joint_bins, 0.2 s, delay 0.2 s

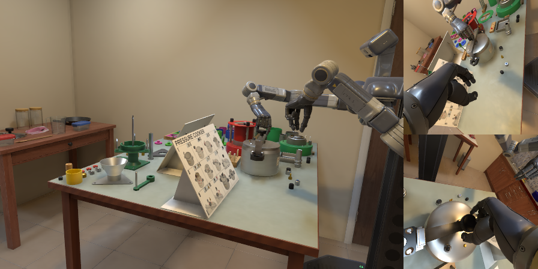R joints -2 92 -78 30 118 -107 -101, 532 14 220, 0 0 -100, -76 65 0, 36, tips 15 12 124, 15 82 125, 6 44 74, -10 40 66, -22 39 60. L joints 90 85 -53 101 116 -97 -33, 359 352 312, 0 0 -100, -62 79 0, 21, tips 15 -29 124, 24 -65 125, 6 -65 126, -10 -40 66, -22 -39 60. Torso joints 558. Base. Camera 368 1457 493, 32 -92 -21, -94 -33 4

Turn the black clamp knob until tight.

128 128 128 129 128 129 130 65 128 130 128 128 125 128 128 128 128 128 128 128 128 128 128 128 128 128 128 128 128 128 56 128 128 128 128 128 128 128 128 128 128 128 128 128 128 128 128 128 128 128
